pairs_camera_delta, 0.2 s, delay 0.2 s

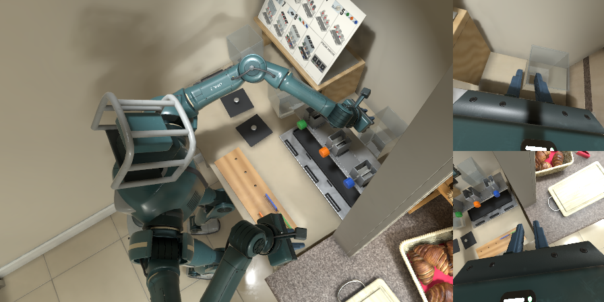R 177 223 929, 64 19 74, 26 86 -45, 20. L 486 -122 1281, 67 -7 73, 51 76 -40, 26. Base. Camera 1392, -11 -42 -90

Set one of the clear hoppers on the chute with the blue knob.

R: position x=+0 y=+0 z=+0 | L: position x=+29 y=-1 z=+34 rotation rx=-1.3 ry=-0.3 rz=-0.8 | base forward=+0 left=+0 turn_left=+0.0
